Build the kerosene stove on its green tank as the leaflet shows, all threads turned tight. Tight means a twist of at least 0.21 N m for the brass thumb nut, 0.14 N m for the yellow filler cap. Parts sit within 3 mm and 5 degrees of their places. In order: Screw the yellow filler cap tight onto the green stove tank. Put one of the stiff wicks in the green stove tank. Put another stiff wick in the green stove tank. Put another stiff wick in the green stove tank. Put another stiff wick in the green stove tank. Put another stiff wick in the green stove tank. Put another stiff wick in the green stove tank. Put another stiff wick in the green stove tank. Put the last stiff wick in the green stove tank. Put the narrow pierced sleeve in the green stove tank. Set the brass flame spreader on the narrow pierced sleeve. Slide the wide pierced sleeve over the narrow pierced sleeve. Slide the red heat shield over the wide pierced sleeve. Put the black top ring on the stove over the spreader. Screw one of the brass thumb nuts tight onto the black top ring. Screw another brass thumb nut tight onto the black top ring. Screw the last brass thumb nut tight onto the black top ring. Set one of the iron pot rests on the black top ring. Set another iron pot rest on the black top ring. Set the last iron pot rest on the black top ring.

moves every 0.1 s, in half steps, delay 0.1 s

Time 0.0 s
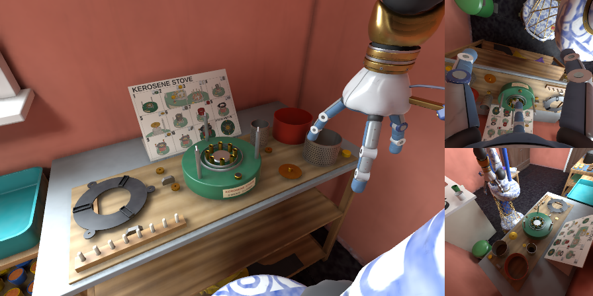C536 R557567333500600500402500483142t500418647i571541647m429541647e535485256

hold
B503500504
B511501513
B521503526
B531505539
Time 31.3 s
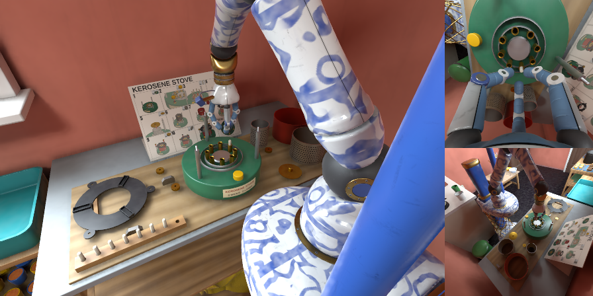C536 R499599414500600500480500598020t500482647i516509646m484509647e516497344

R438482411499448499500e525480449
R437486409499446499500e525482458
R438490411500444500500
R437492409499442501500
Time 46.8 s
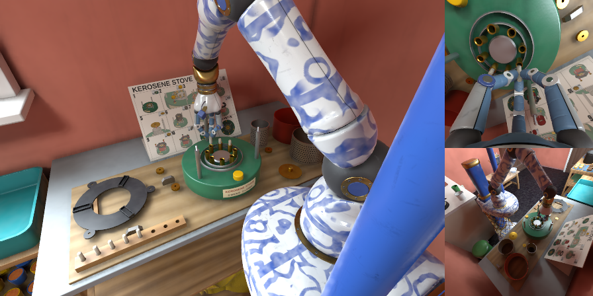C536 R487609420501600501422500562005t500490646i510506646m491505646e509504353

R500524500
R499532501
R500536503
R500526503
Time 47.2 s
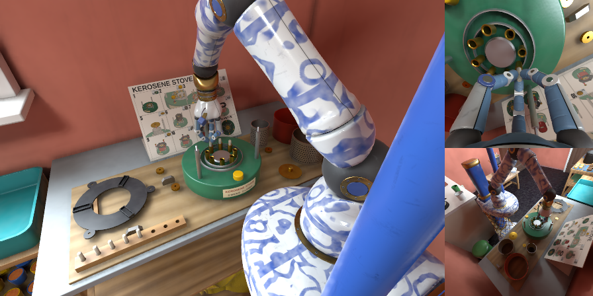C536 R487615420501600501422500562005t500490646i510506646m491505646e508506355

hold
hold
hold
Rt500507497i490494494m510494494
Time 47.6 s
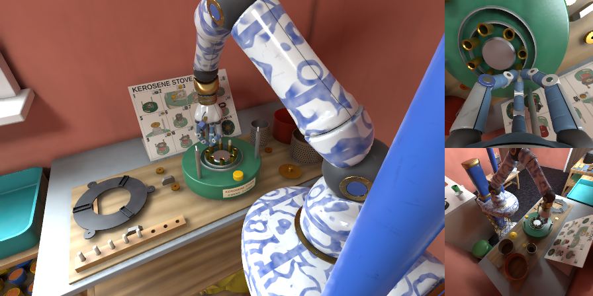C536 R487618421501600501422500562005t500490646i510505646m491505646e507508356

R500498500t500502499i497498498m504498498
Rt500499500i501500500m499500500
R500498500t500499500i501501500m499501500
Rt500498500i501501500m498501500
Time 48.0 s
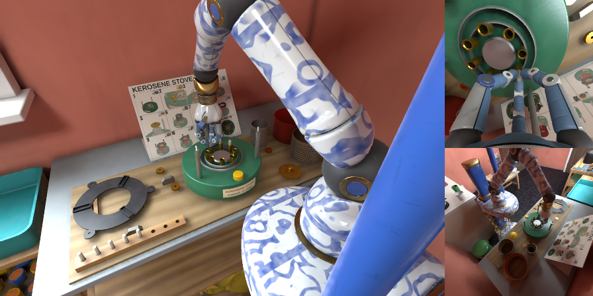C536 R487617421501600501422500562007t500489646i511506647m490506647e507508356

Rt500498500i502501500m498501500
Rt500494500i505503500m495503500
Ri504503500
Ri503502500
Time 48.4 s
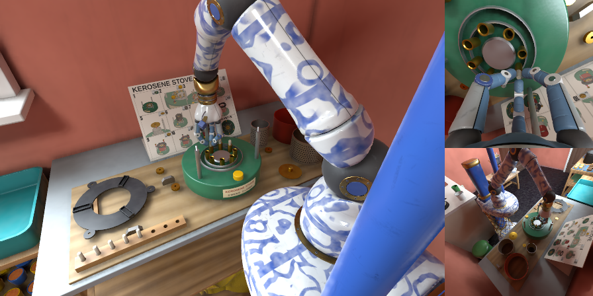C536 R487617421501600501422500562015t500485646i514508647m487507647e507508356

Rt500498500
hold
hold
hold
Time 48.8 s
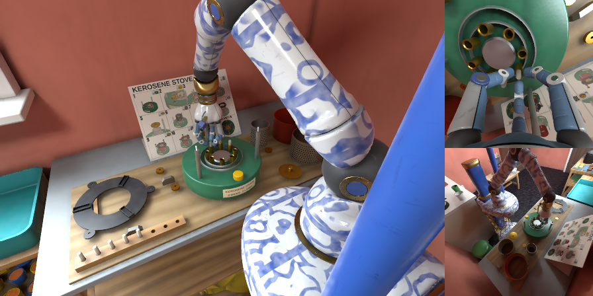C536 R487617421501600501422500562020t500482646i516509647m484509647e507508356

hold
hold
hold
hold
